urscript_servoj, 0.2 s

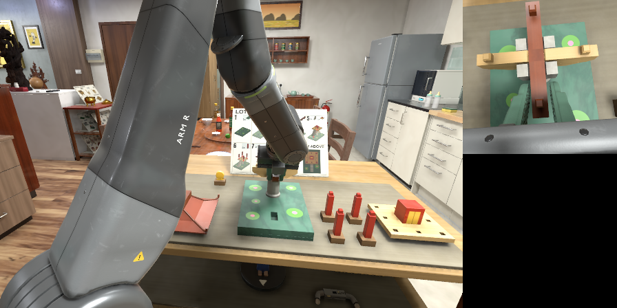R joints 37 35 101 -132 -25 -77, 568 -242 988, 53 0 -85, -2 -100 0, 25. Torso joints 473. Base. Camera -97 -183 1299, 93 11 -34, 11 -99 0
servoj([0.6489, 0.6045, 1.7611, -2.3000, -0.4422, -1.3442])
rq_move(196)
set_torso([0.473])
set_base([0.000, 0.000, 0.0000])

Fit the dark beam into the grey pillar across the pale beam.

servoj([0.6486, 0.6053, 1.7608, -2.3017, -0.4408, -1.3422])
rq_move(180)
set_base([0.000, 0.000, 0.0002])
